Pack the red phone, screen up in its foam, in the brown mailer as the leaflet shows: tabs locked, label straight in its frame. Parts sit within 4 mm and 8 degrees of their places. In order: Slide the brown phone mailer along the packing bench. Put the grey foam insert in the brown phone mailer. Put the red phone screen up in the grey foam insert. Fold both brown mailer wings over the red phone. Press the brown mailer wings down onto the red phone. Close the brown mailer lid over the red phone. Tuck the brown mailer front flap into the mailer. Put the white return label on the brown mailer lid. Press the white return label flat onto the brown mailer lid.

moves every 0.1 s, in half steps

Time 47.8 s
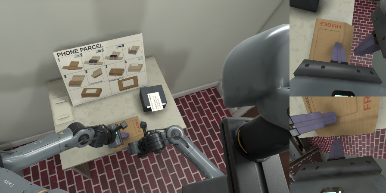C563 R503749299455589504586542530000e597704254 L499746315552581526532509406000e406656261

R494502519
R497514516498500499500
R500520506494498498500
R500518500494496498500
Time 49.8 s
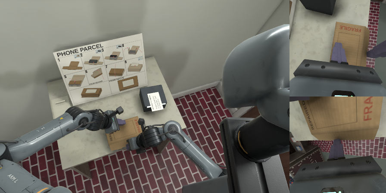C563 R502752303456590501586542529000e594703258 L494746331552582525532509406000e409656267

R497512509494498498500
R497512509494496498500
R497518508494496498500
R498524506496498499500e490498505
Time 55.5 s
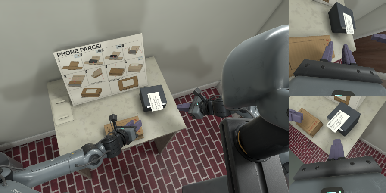C563 R562723347437572528541501591000e650681269 L512732328545559567584446492030e411670252

R531486540506484508500 L539502511493440458500
R515494518 L542504512500442456500
L550506515505444453500e603596476
R500500500 L558508517508444452500
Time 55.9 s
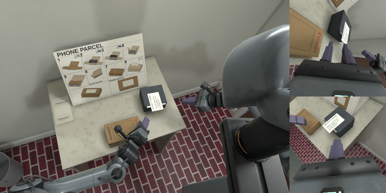C563 R566722352432569525534500594000e651679272 L521733330530547583555421525030e428689247

L563510521508442452500
L569512521508442452500
L568510518508446452500
L556508515506456462500
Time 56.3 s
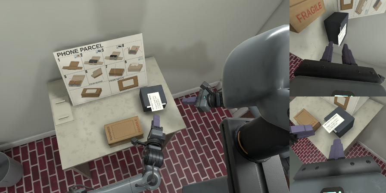C563 R566721352432569525534500594000e651679272 L535735335508536593508407535030e462705241

L539506511504468474500
L519502506503484486500
L506500502
hold
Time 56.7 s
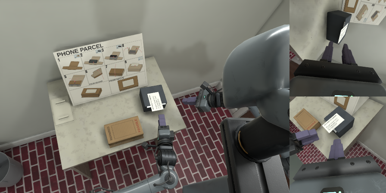C563 R566721352432569525534500594000e651679272 L540736336498534594491406533030e475707240

L500500500500500500500
hold
hold
R499500502 L501498503
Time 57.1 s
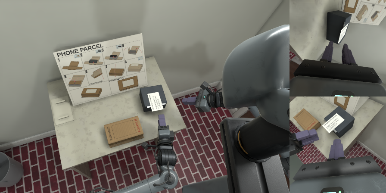C563 R566721352432569525534500594000e651679272 L540736336498534594491406533030e475707240

R499500504
hold
L499500502
hold
hold
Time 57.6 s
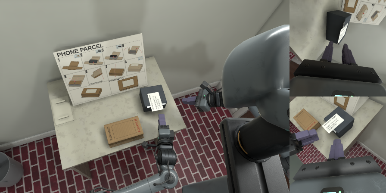C563 R566721352432569525534500594000e651679273 L540736336498534594491406533030e475707240

L495502515
L489506532500502500500
L487508540
L487508538500502500500
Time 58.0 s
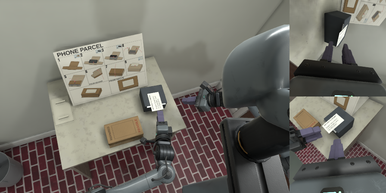C563 R566721352432569525534500594000e651679273 L539737341499533594492406533030e474707243

L492504531
L494502523
L495502521
L496500520
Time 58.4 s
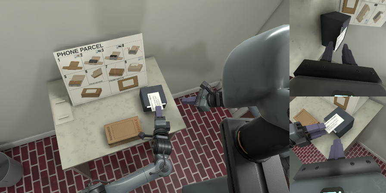C563 R566721352432569525534500594000e651679273 L537738348499533594492406533030e473706246

L496500513
hold
hold
L501500498500500500470
hold
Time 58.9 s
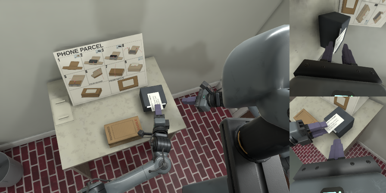C563 R566722352432569525534500594000e651679273 L536738350499533594492406533030e473706247

hold
hold
hold
hold
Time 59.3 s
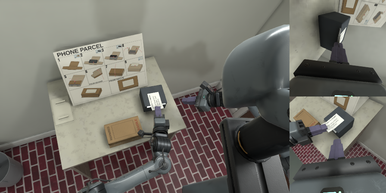C563 R566721352432569525534500594000e651679273 L536737350499533594492406533000e473706247

hold
hold
L502500494e494500504
L504494489
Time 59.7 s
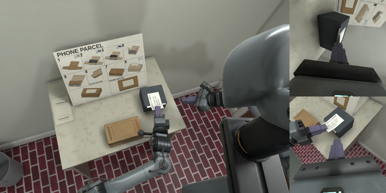C563 R566721353432569525534500594000e651679273 L536737350499533594492406533000e473706248

L504484480
L506474477
L503466478
L499460477500502500500
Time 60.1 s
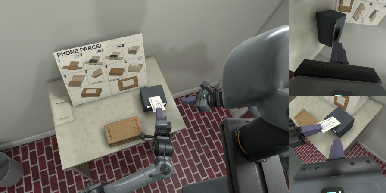C563 R566721352432569525534500594000e651679273 L537731344500533594492406533000e472706246

L489466477500512500500
R496502499 L474476477502526501500
R478508490499500497500 L454490478502544501500e355466474
R458514482499502496500 L442502478500556500500e328442459
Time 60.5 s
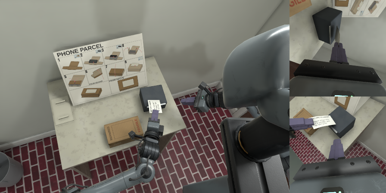C563 R565722352433570524534500594000e650679273 L532726340517533593498406534000e453703242

R434520470498504493500 L430510475500564500500e325418467
R418526460496506492500 L429514472500568500500e332394497
R412528460496506492500 L428514470500570500500
R412528460497506491500 L424514470500570500500
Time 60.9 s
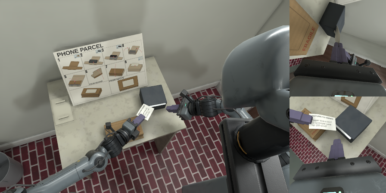C563 R548728344438574525538500593000e642685273 L517729334559533574515406530000e418682240

R413528458495506490500 L420516467498570499500
R413528456495506490500e435528504 L418516466497568501500
R413528458497506491500e432528502 L417516466497568501500
R415526459497506491500e434524503 L418514466498566499500
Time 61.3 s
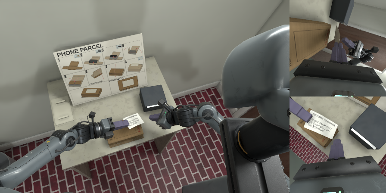C563 R526735333445580526543500590000e628691274 L498733325589534530530406517000e406664248

R433520467496506492500e444516502 L431510473498554499500
R453514476497504495500e460510501 L449506483498538499500
R479508489 L473504491498522499500
R495504496
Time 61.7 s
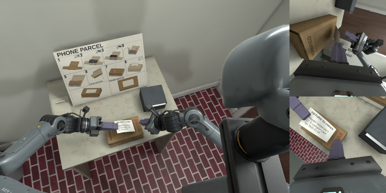C563 R517737329449582526545500589000e619694275 L488734322594534508533406511000e406660256

hold
hold
L498508499500498500500
R498500499 L498516499500496500500
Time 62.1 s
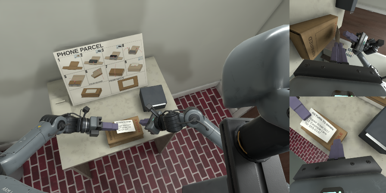C563 R517737329449582526545500589000e619694275 L488735322594534508533406511000e406660256

R484506499 L501518498
R465512499 L500516500
R456514500 L494518500
R456514498 L490522499
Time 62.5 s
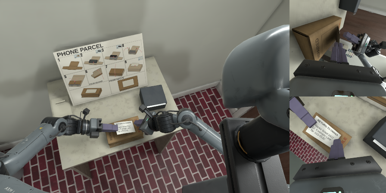C563 R511739329448582526545500589000e614694276 L488738322594534509533406511000e407662256

R461514497 L491524497
R467514497 L495522496
R475516498 L496520499
R485520499 L496518501
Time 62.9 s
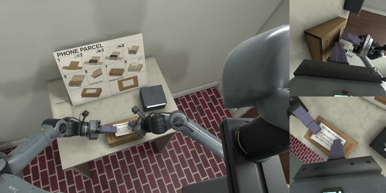C563 R503743328449582526545500589000e609694277 L486744321594534509533406511000e409664257

R492522499 L498512499
R494518498 L500504500
R498510499e496504492
hold
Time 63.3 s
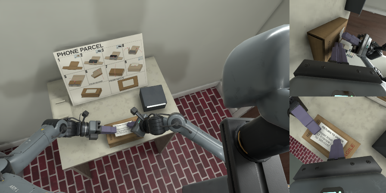C563 R502746328448582526545500589000e608694276 L486745321594534509533406511000e409665258

hold
hold
L500498500501500498514
L498496499
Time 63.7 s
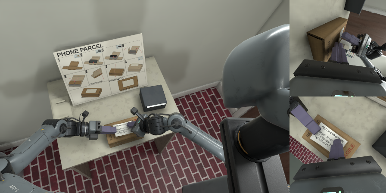C563 R502746328448582526545500589000e608695276 L486744321594533509532406511000e409665258

L498496499
L498496499
L498496499
L494496498
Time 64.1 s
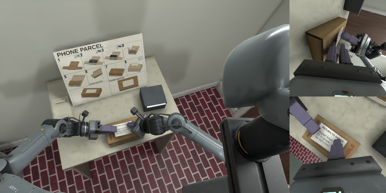C563 R502746328448582526545500589000e608695276 L486744321594533509532406511014e409664258

L477496492
R499506497 L456494485
R487496494 L432486477
R474486489 L421476471
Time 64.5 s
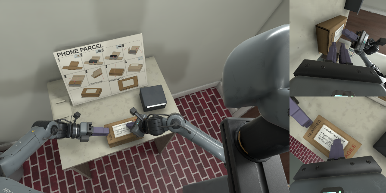C563 R500745328449582526545500589000e607695276 L475741317594533509532406511014e406660255

R458490486 L436480478
R454504485 L464490488
R473512491 L489496494
R492514497
